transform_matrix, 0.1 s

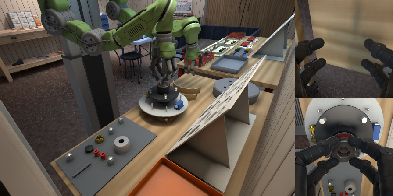R 484 -20 169, 0 0 -100, 100 -3 0, 13, tips 19 -15 146, 18 14 145, -18 16 145, -18 -16 145. L 474 316 91, 1 34 -94, -2 -94 -34, 60, tips 19 38 146, 18 -38 146, -18 -38 146, -18 38 147. Base. Camera 828 -533 450, -55 65 -53, 78 63 -5
right matrix: 0.031 1.000 -0.002 0.484 1.000 -0.031 -0.003 -0.020 -0.003 -0.001 -1.000 0.169; gripper: 0.013; thumb: 0.019 -0.015 0.146; index: 0.018 0.014 0.145; middle: -0.018 0.016 0.145; ring: -0.018 -0.016 0.145
left matrix: 1.000 -0.023 0.008 0.474 -0.024 -0.940 0.341 0.316 -0.001 -0.341 -0.940 0.091; gripper: 0.060; thumb: 0.019 0.038 0.146; index: 0.018 -0.038 0.146; middle: -0.018 -0.038 0.146; ring: -0.018 0.038 0.147
base: 0.000 0.000 0.000

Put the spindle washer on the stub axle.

right matrix: 0.031 1.000 -0.002 0.485 1.000 -0.031 -0.003 -0.021 -0.003 -0.001 -1.000 0.168; gripper: 0.000; thumb: 0.018 -0.008 0.143; index: 0.020 0.005 0.142; middle: -0.016 0.006 0.142; ring: -0.016 -0.007 0.142
left matrix: 1.000 -0.023 0.008 0.474 -0.024 -0.939 0.342 0.316 0.000 -0.342 -0.940 0.091; thumb: 0.019 0.037 0.147; index: 0.018 -0.039 0.146; ring: -0.018 0.038 0.146
